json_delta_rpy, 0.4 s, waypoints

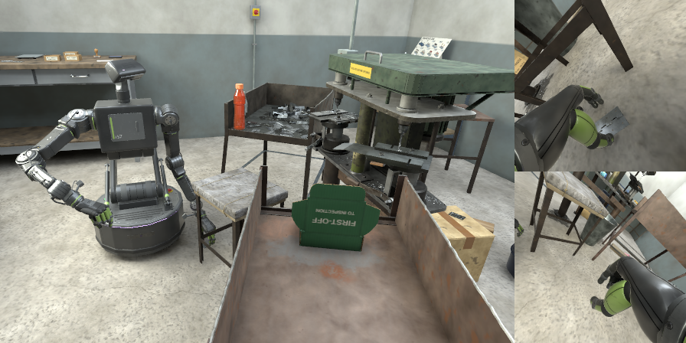R 560 -120 456, 7 20 -98, 34 92 21, 17, tips 14 24 124, 15 69 125, 6 44 74, -10 40 66, -21 39 60. L 214 362 34, 2 1 -100, -89 -45 -2, 62, tips 15 -8 124, 24 -85 125, 6 -85 125, -10 -40 66, -21 -39 60. Base. Camera 1883 81 1253, -86 30 -41, 32 95 2

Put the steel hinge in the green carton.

{"right": {"position": {"x": -0.1, "y": 0.0, "z": 0.0}, "rotation": {"roll": 0.0, "pitch": 0.1, "yaw": 0.0}, "thumb": {"thumb_x": 0.2, "thumb_y": 0.2, "thumb_z": 0.0}, "index": {"index_x": -0.2, "index_y": 0.0, "index_z": -0.1}, "middle": {"middle_x": 0.0, "middle_y": 0.2, "middle_z": -0.7}, "ring": {"ring_x": -0.1, "ring_y": -0.1, "ring_z": 0.0}, "little": {"little_x": -0.4, "little_y": 0.0, "little_z": 0.1}}, "left": {"position": {"x": 2.1, "y": 1.1, "z": -1.3}, "rotation": {"roll": 0.0, "pitch": 0.0, "yaw": 4.0}, "thumb": {"thumb_x": 0.0, "thumb_y": 0.1, "thumb_z": -0.3}, "ring": {"ring_x": -0.1, "ring_y": 0.7, "ring_z": -0.7}, "little": {"little_x": 0.2, "little_y": 0.0, "little_z": 0.2}}, "base": {"forward": 0.0, "left": -0.1, "turn_left": 0.0}}
